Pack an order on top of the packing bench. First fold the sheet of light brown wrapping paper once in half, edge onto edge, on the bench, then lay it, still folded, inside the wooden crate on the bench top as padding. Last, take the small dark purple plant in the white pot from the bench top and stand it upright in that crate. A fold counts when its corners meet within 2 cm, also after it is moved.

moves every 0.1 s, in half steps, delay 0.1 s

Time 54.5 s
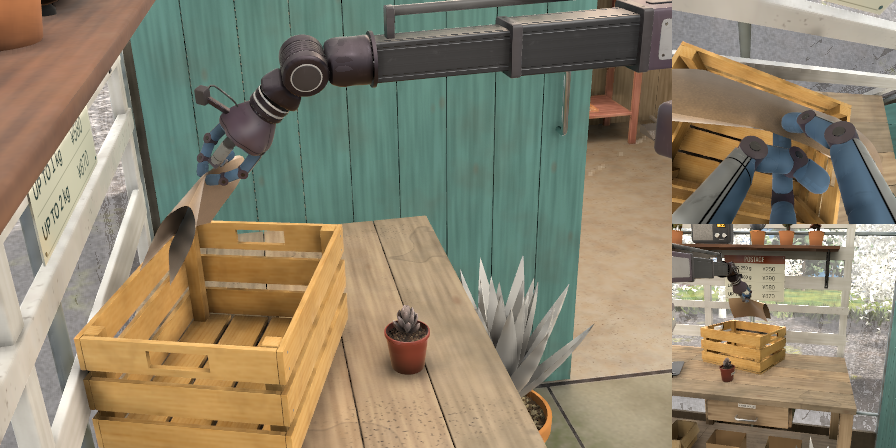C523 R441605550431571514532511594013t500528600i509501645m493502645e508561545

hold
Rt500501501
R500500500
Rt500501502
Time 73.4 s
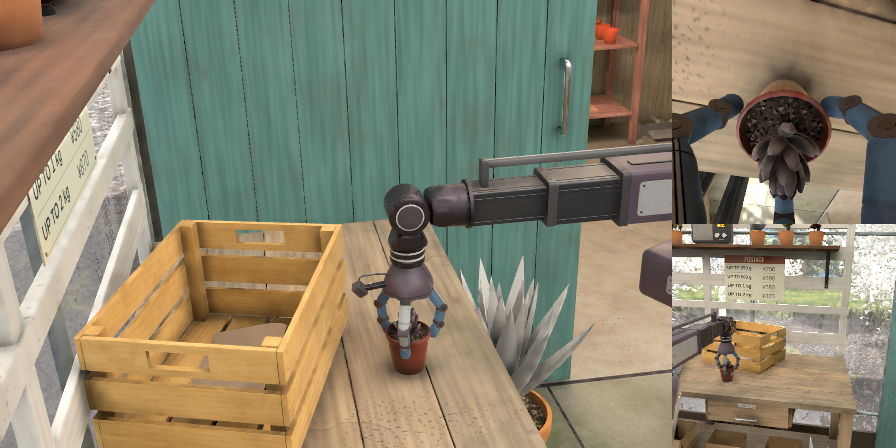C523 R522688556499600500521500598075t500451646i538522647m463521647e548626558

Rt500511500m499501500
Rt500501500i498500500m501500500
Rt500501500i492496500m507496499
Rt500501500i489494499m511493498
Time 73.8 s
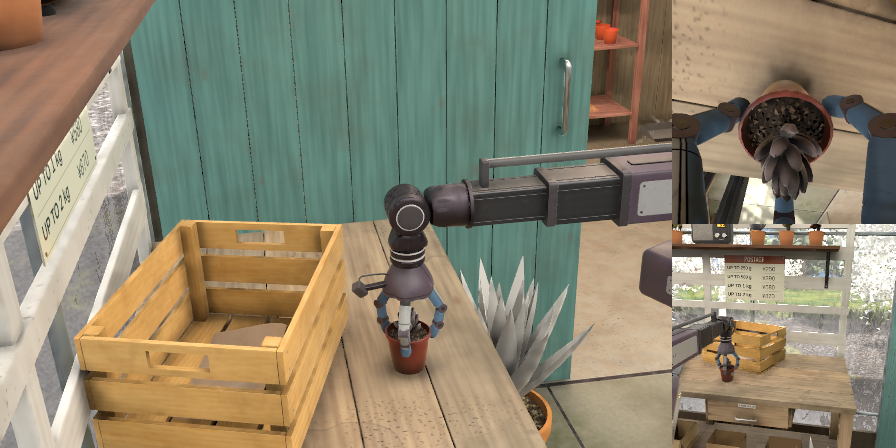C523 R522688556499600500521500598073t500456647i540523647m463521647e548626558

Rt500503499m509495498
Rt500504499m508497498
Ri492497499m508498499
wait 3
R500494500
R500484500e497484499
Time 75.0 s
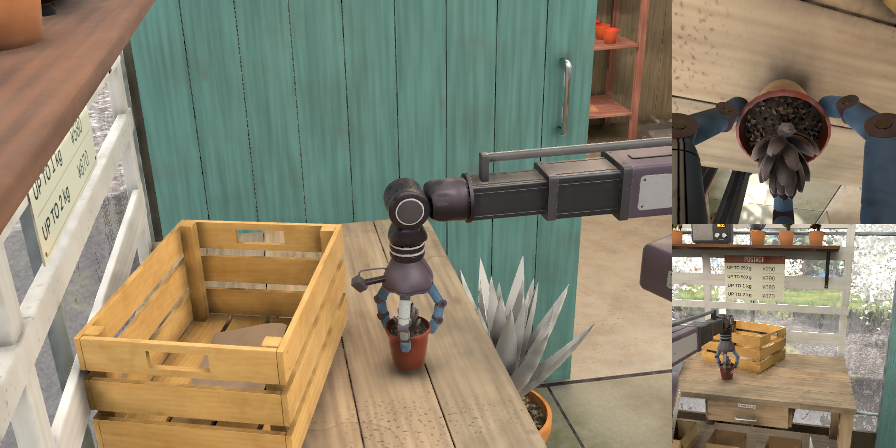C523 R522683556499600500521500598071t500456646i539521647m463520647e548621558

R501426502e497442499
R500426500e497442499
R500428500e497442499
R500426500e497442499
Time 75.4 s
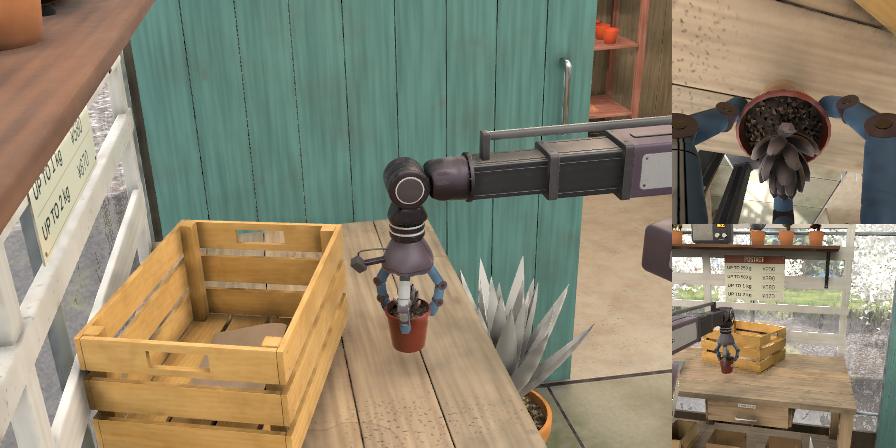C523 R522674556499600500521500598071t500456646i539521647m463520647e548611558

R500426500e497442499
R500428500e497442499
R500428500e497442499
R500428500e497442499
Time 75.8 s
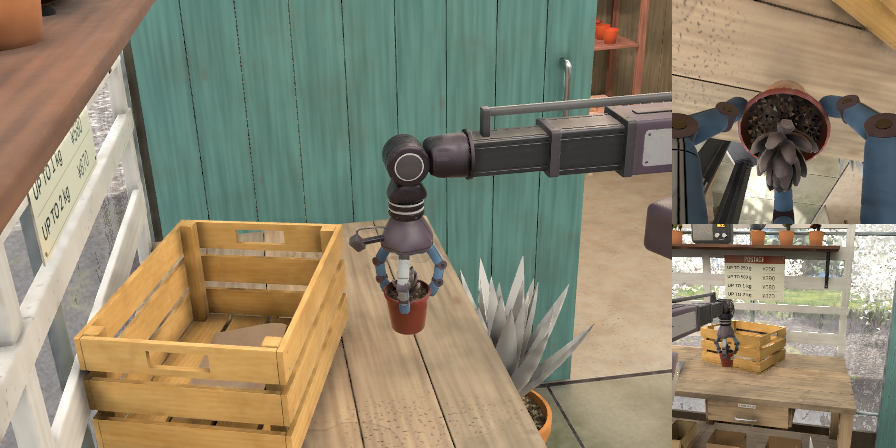C523 R522664556499600500521500598072t500455646i539522647m463520647e548601558

R500428500e497442499
R500426500e497442499
R500426500e497442499
R500426500e497442499
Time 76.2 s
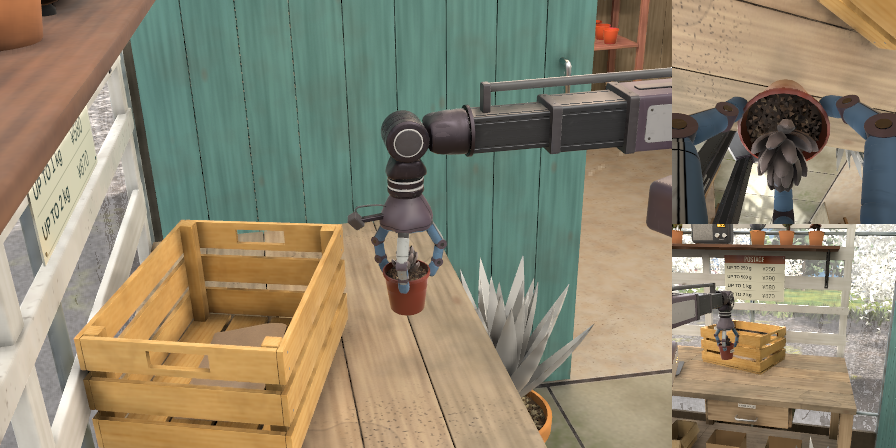C523 R522654556499600500521500598072t500455646i539522647m463520647e548591558

R500426500e497442499
R501428502e498442501
R503426501e498442501
R503428501e498442501
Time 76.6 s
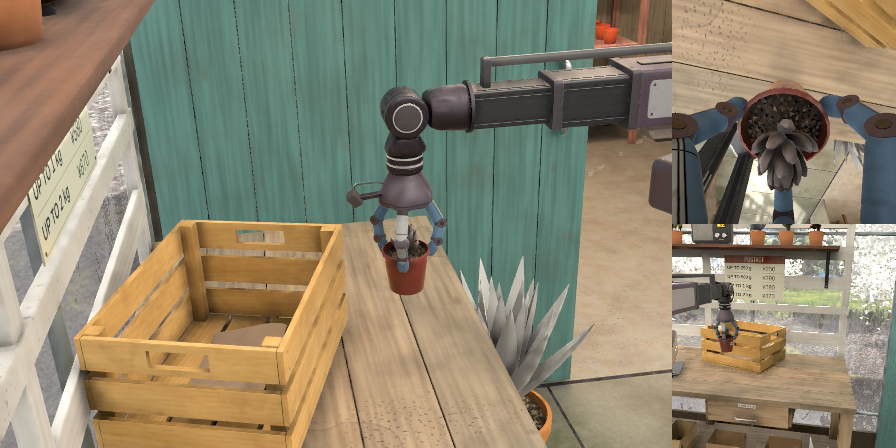C523 R522644556499600500521500598072t500455646i539522647m463520647e548581558

R500428500e497442499
R500426500e497442499
R500430500e497442499
R500436500e497442499
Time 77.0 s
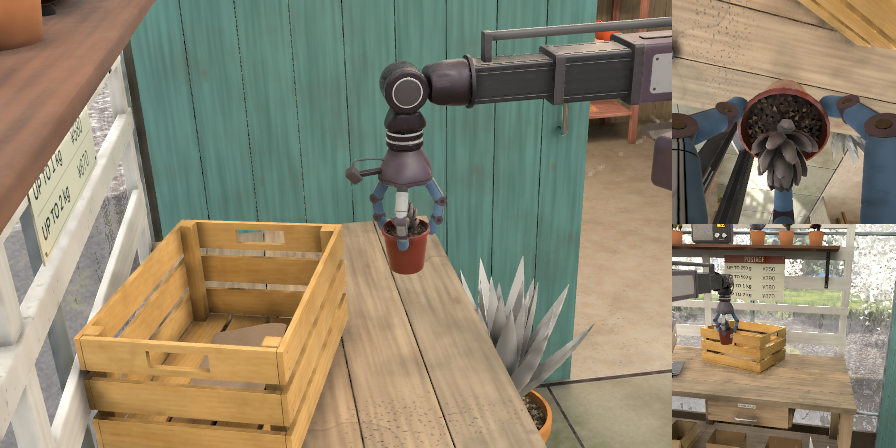C523 R522632556499600500521500598072t500455646i539522647m463520647e548571558

R500446500e497448499
R500460500e497462499
R500478500
Ri491497498m509497498
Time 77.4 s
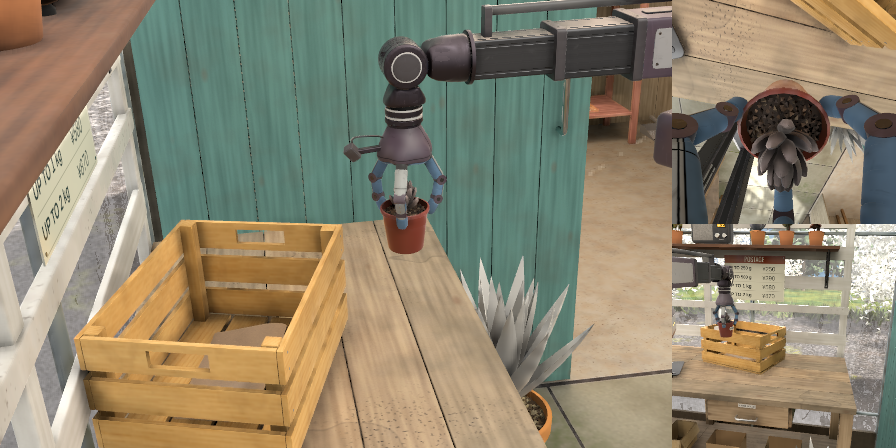C523 R522625556499600500521500598072t500455646i539522647m463520647e548563558

hold
hold
R493500500
R483500499
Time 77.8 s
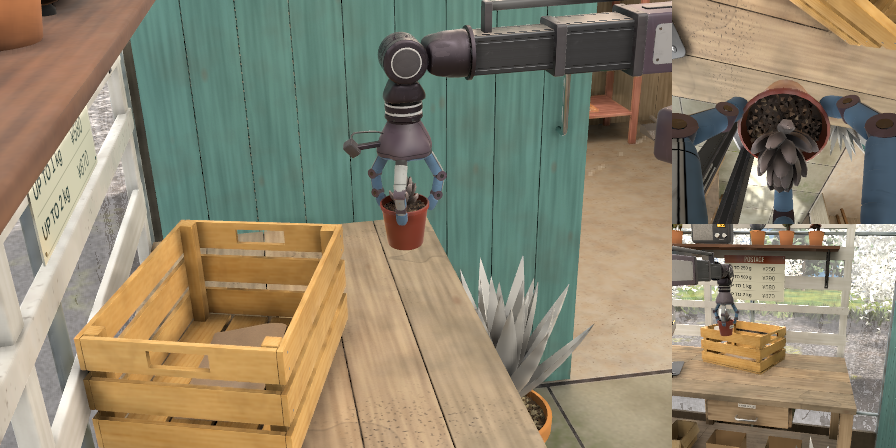C523 R522625556499600500521500598072t500455646i539522647m463520647e548563558

R463500497
R441500496
R417500494
R395500493
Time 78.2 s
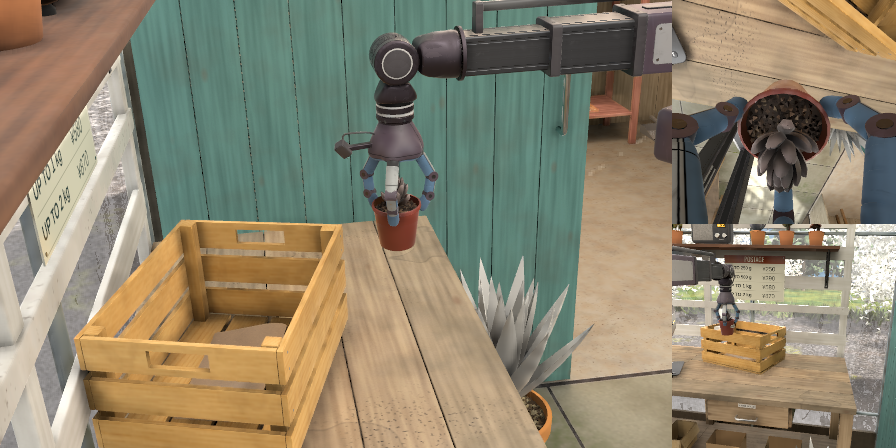C523 R516625555499600500521500598072t500455646i539522647m463520647e539563557

R379500494
R371500492499500498500
R367500492
R366500490
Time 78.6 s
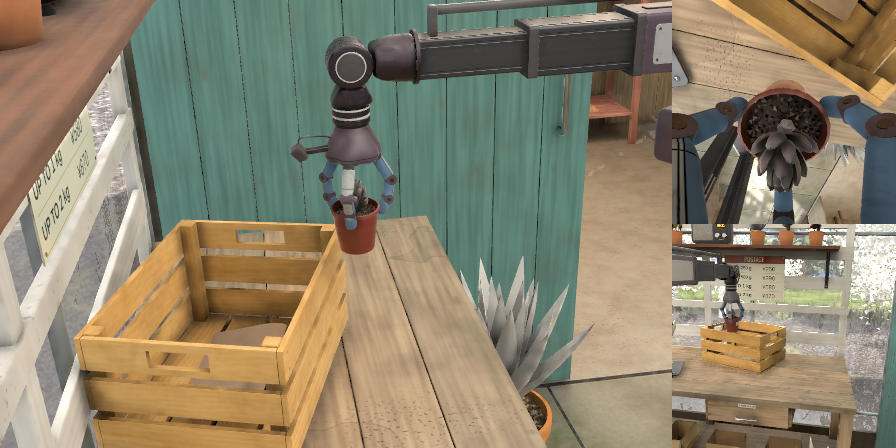C523 R496625554500600500521500598072t500455646i539522647m463520647e518563556

R366500490
R366500490
R366500490
R367500492
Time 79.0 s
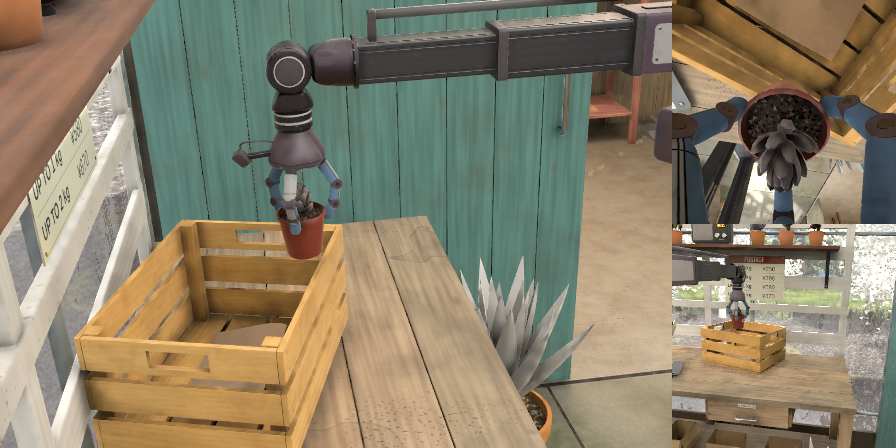C523 R474625552501600500521500598072t500455646i539522647m463520647e496563554

R371500492
R378500492
R394500492
R411500493
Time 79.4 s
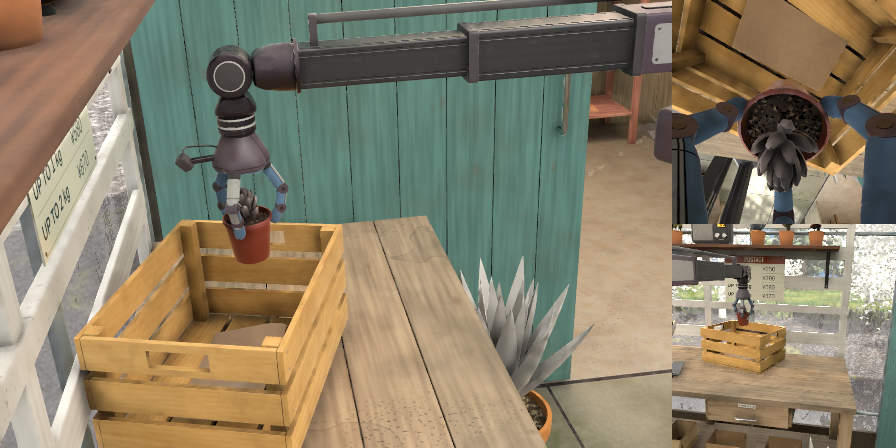C523 R452625551501600500521500598072t500455646i539522647m463520647e475563553

R439500495
R458498497
hold
hold
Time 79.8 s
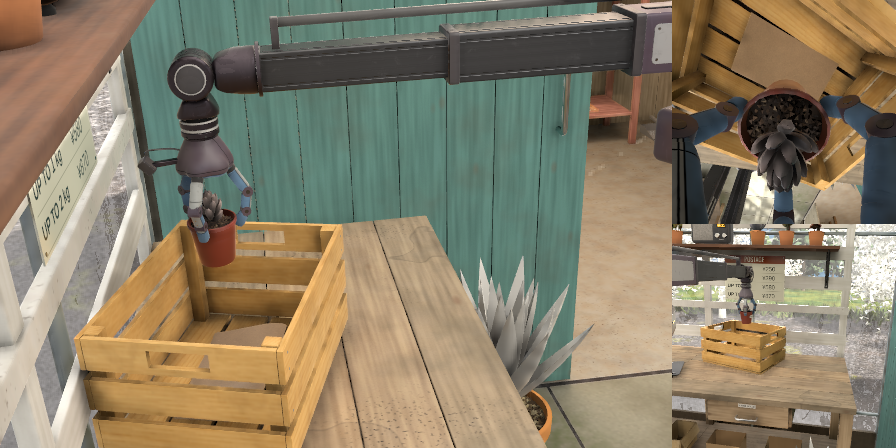C523 R442625550501600500521500598072t500455646i539522647m463520647e466563552

hold
hold
R500502500
R500508500e499510498
R500518500e499520498
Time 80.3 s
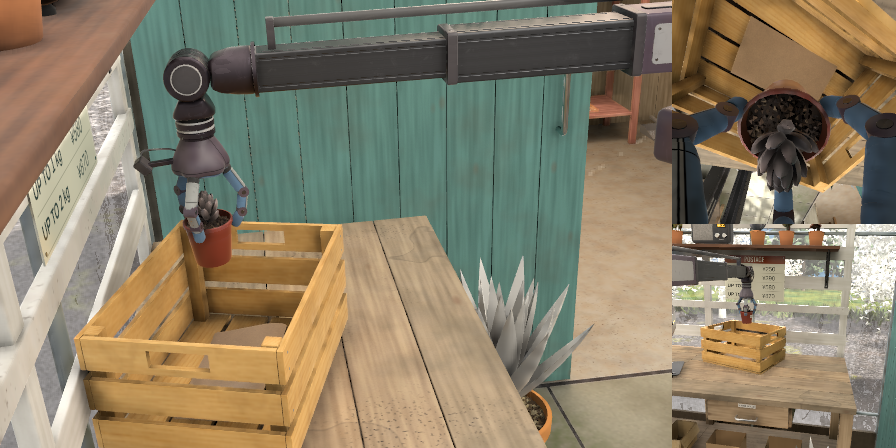C523 R441625550500600500521500598072t500455646i539522647m463520647e466564552

R500532500t500503500i490498499m509496498e499534498
R500544500e499544498
R500556500e499552498
R500566500e499556498
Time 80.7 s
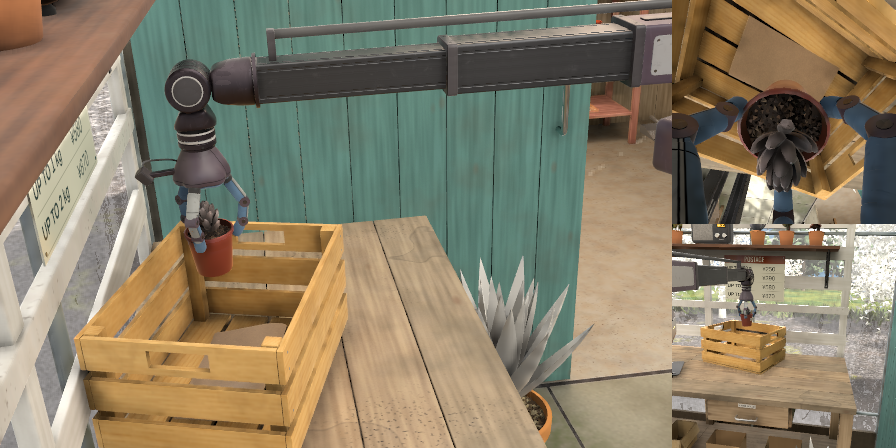C523 R441631550500600500521500598072t500455647i539522647m463520647e466570552

R501570502e499558498
R501570502e500558500
R501570502e500558500
R502572499e499558498
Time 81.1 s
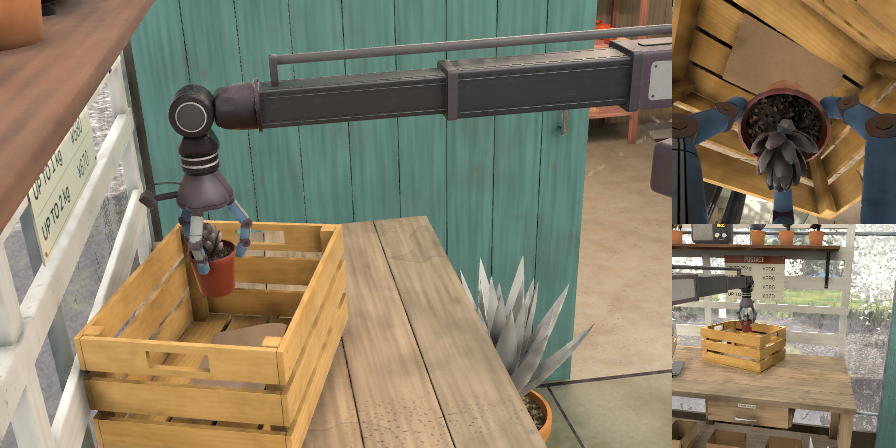C523 R441641550500600500521500598072t500455647i539522647m463520647e466580552

R502570499e499558498
R502570499e499558498
R500570500e499558498
R500570500e497558499
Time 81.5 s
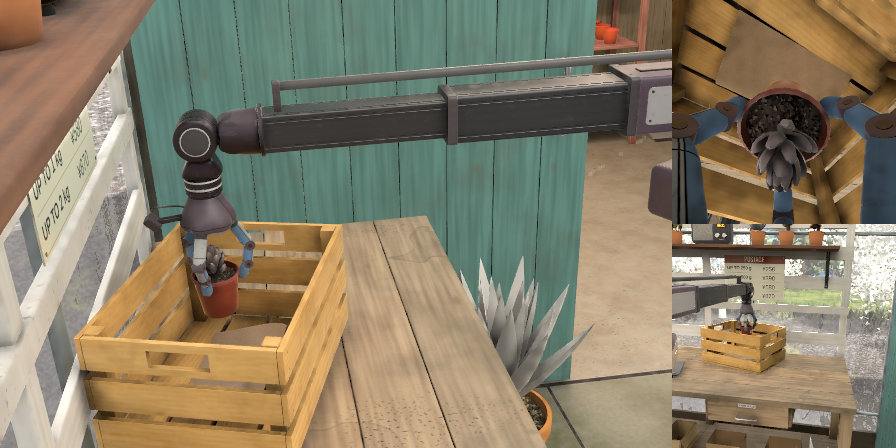C523 R441651550500600500521500598072t500455647i539522647m463520647e466590552

R500568500i491497498m510497498e497558499
R501572502e499558498
R501570502e499558498
R501570502e499558498
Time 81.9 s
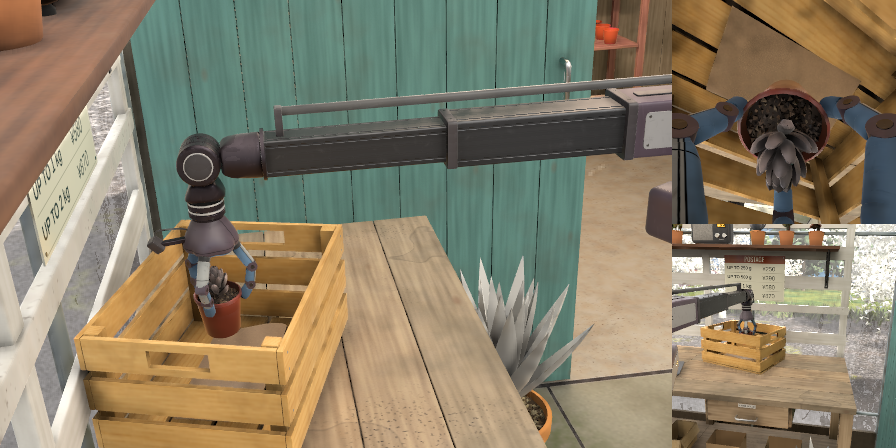C523 R441661550500600500521500598072t500455647i539522646m463520647e466600552

R500570500e499558498
R500570500e499558498
R500570500e499558498
R500570500e499558498
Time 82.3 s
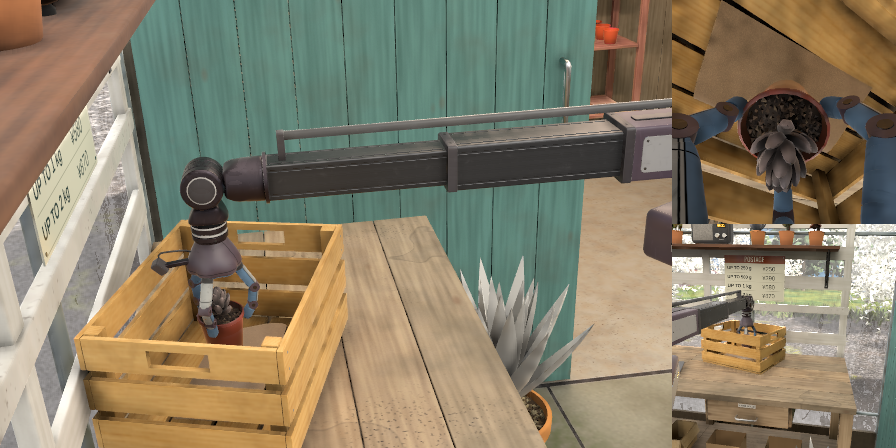C523 R441671550500600500521500598072t500455647i539522646m463520647e466610552

R500568500i492496499e499558498
R500564500e499558498
R500554500e499556498
R501542502e499544498
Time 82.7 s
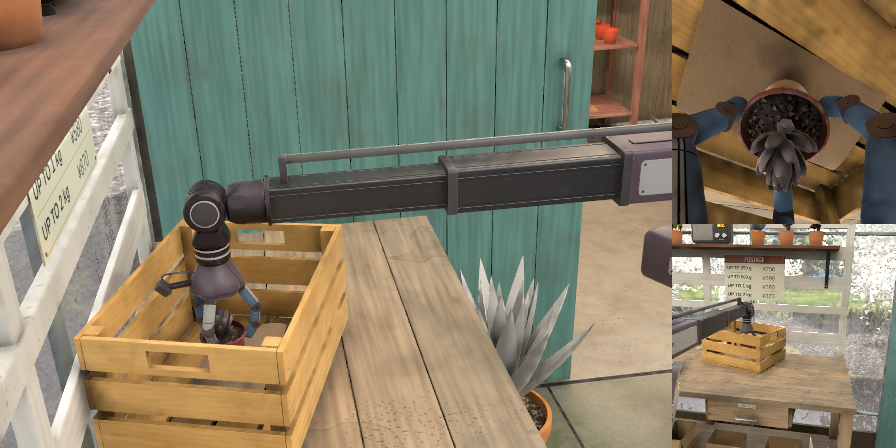C523 R441681550500600500521500598072t500455647i539521646m463520647e466620552

R501524502e499526498
Re500512500
Ri491497499
hold
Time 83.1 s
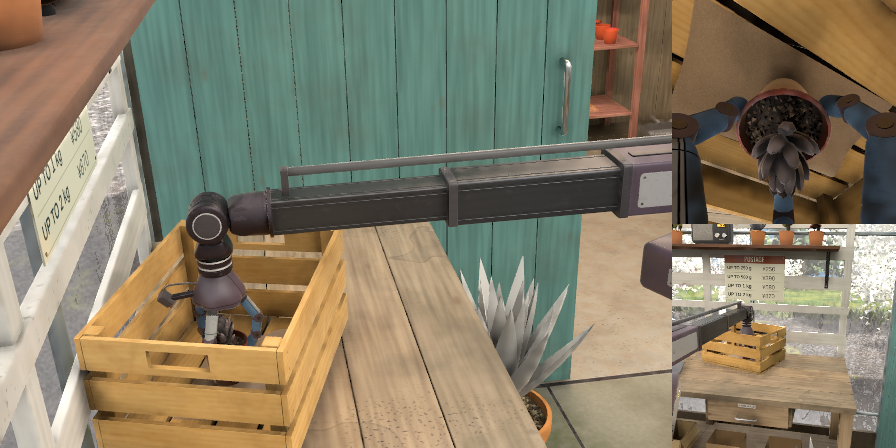C523 R441684550500600500521500598071t500455647i540521646m464520646e466623552

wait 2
R502502499t500502500i495499500m504499500
Rt500501500i500500501m501500500
Rt500499500i501500500m499500500
Rt500498500i501500500m498501500
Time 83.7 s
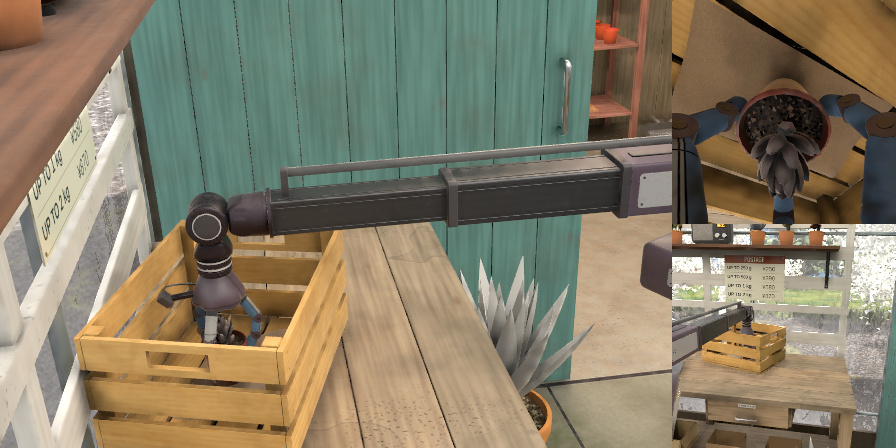C523 R441685550500600500521500598073t500455647i541521647m464520646e466623552

Rt500497500i501501500m498501500
Rt500497500i502501500m497501500
Rt500492500i507505500m491506500
Rt500488500i510507500m487508500
Rt500491500i507506500
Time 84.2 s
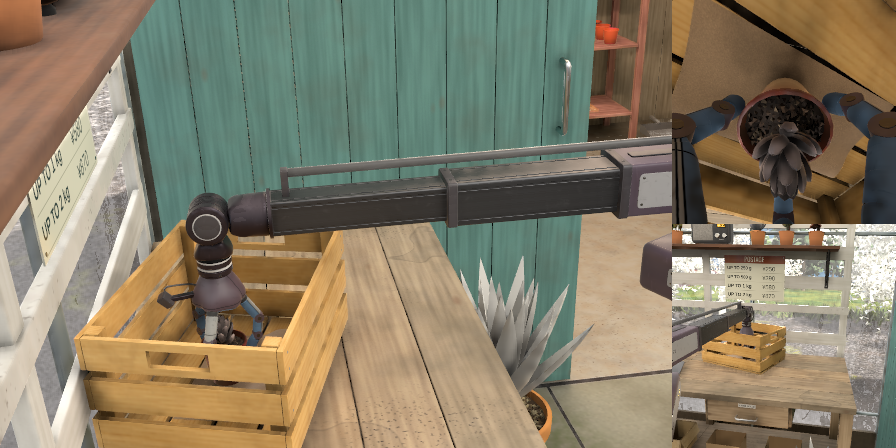C523 R441685550500600500521500598086t500448647i546524647m457524646e466623552

Rm494504500
hold
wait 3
R500496500
R500490500e497490499
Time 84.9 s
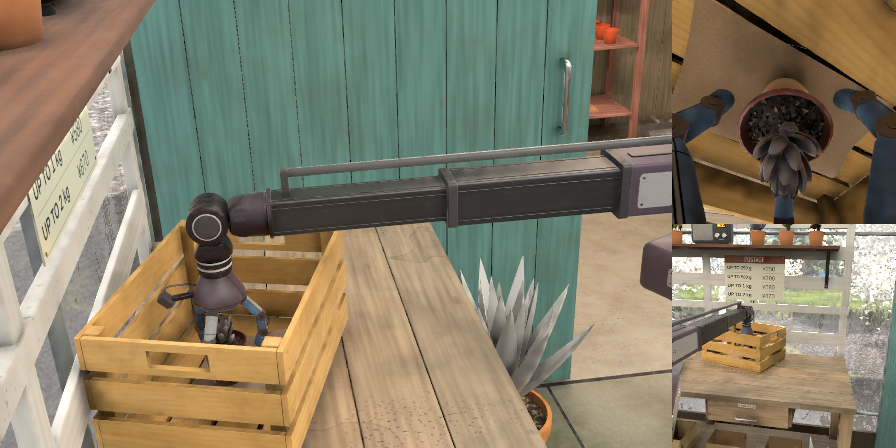C523 R441685550500600500521500598101t500441647i551529647m449529647e466623552

R500476500e497478499
R500462500e497462499
R501448502e497452499
R501436502e497444499
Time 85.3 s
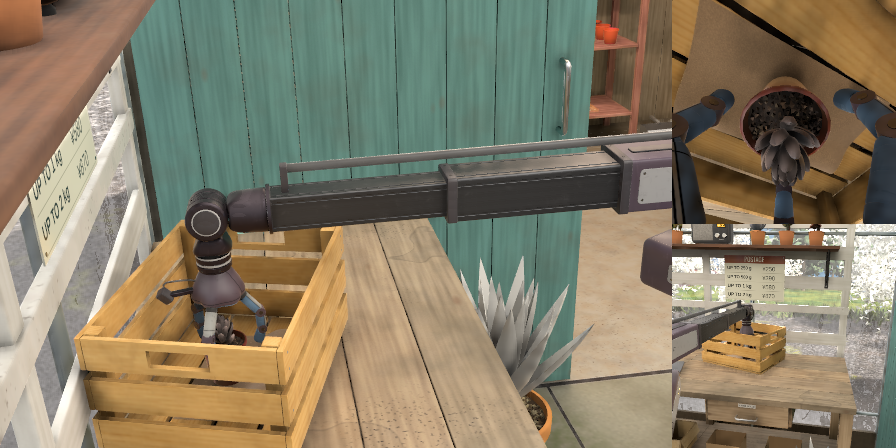C523 R441680550500600500521500598101t500441647i551529647m449529647e466618552

R501428502e497442499
R500426500e497442499
R500428500e497442499
R500426500e497442499
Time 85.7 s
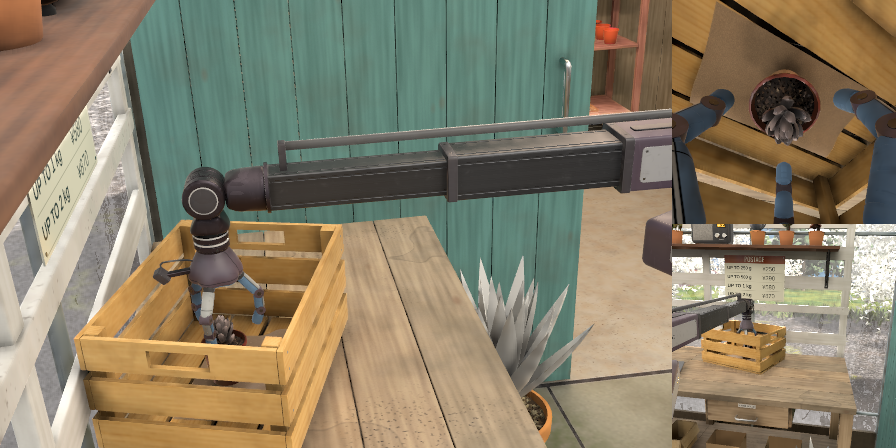C523 R441671550500600500521500598101t500441647i551529647m449529647e466608552

R500428500e497442499
R500428500e497442499
R500426500e497442499
R500428500e499442498
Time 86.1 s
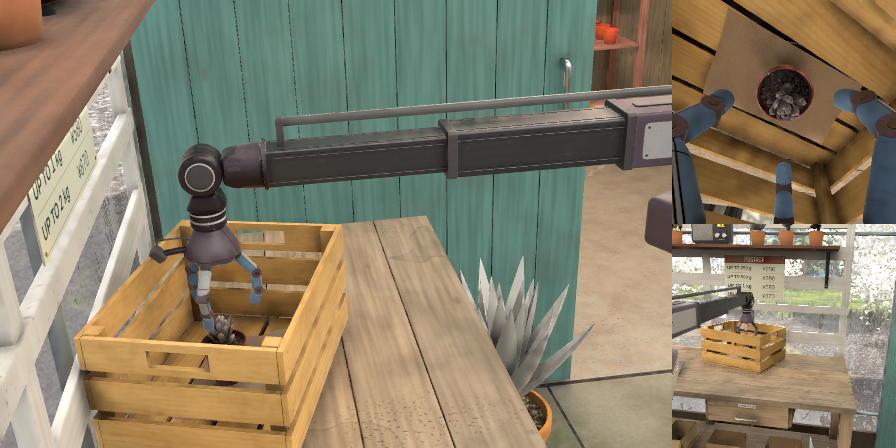C523 R441661550500600500521500598101t500441647i551529647m449529647e466598552

R500428500e499442498
R500428500e499442498
R500428500e499442498
R500428500e499442498
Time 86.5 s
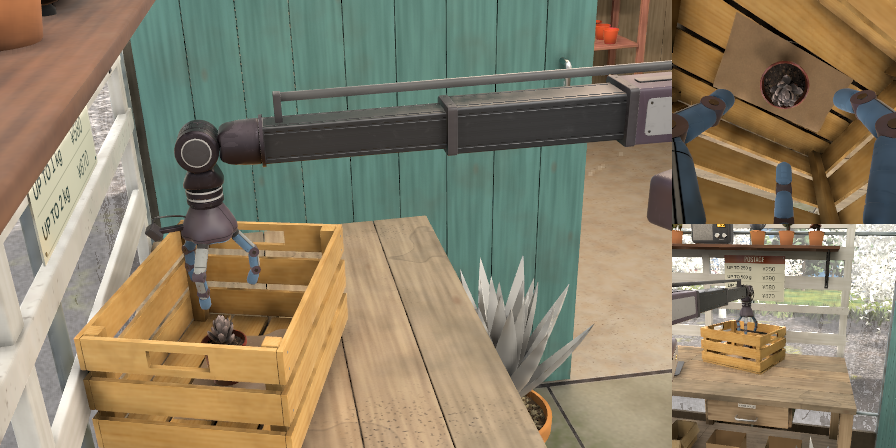C523 R441650550500600500521500598101t500441647i551529647m449529647e466588552

R500428500e499442498
R500434500e499442498
R501442502e499442498
R501456502e499458498
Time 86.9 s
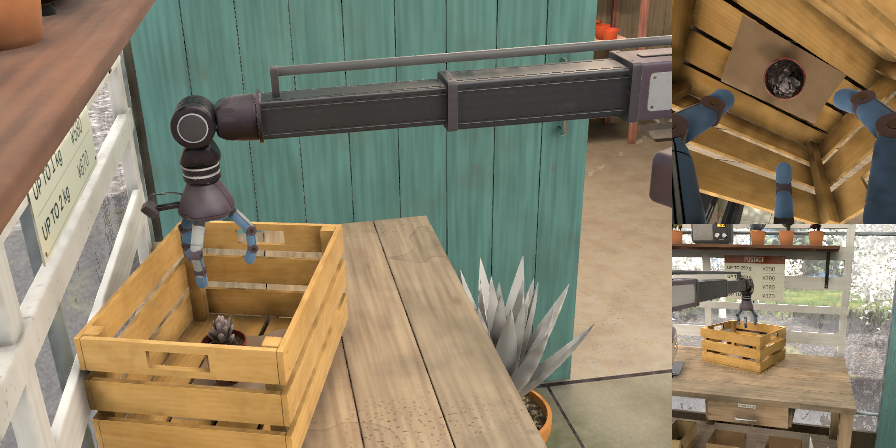C523 R441641550500600500521500598101t500441647i551529647m449529647e466578552

hold
R500492500
hold
hold
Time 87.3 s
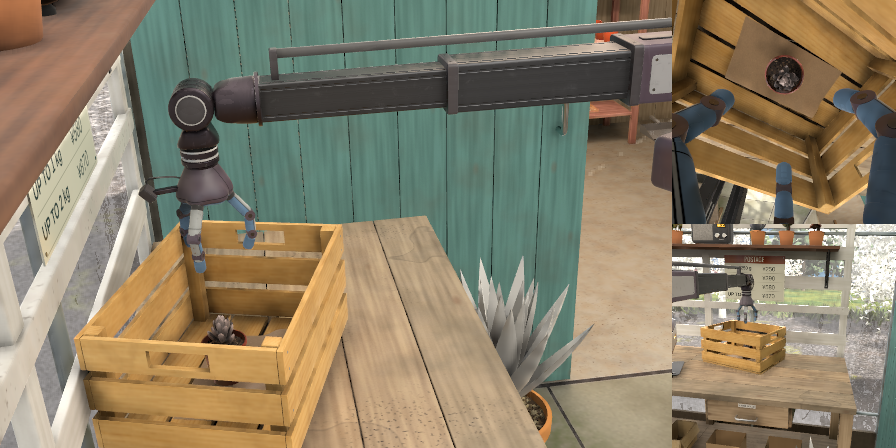C523 R441637550500600500521500598101t500441647i551529647m449529647e466575552

hold
hold
hold
hold
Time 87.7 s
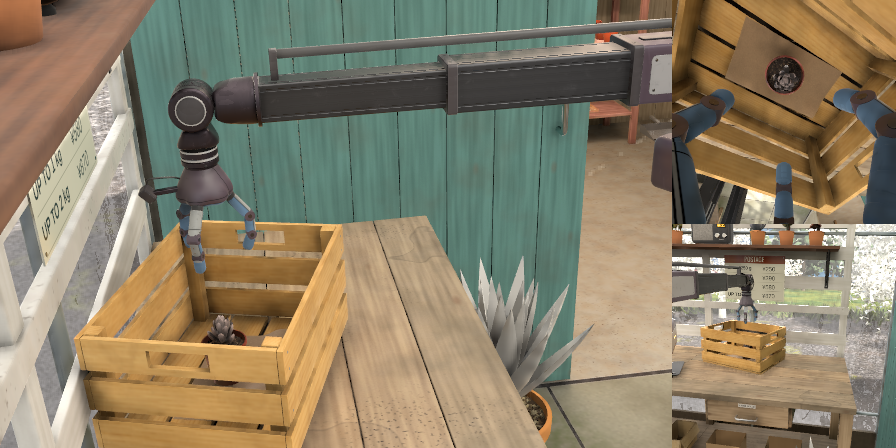C523 R441637550500600500521500598101t500441647i551529647m449529647e466575552

hold
hold
hold
hold
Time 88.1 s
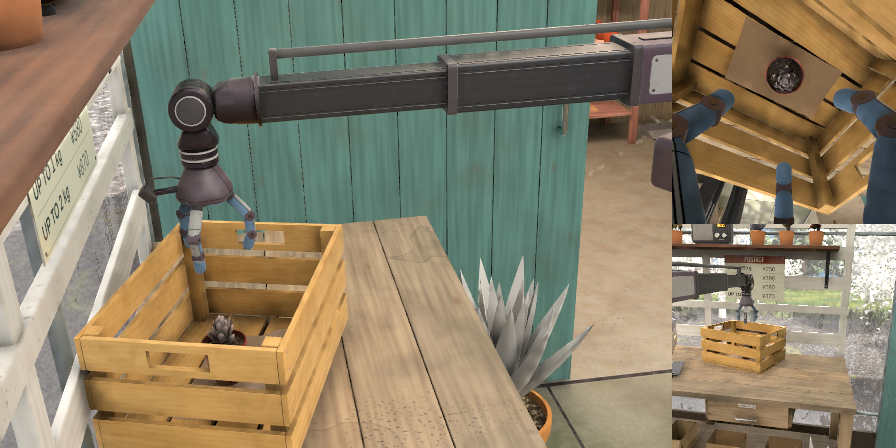C523 R441637550500600500521500598101t500441647i551529647m449529647e466575552

done
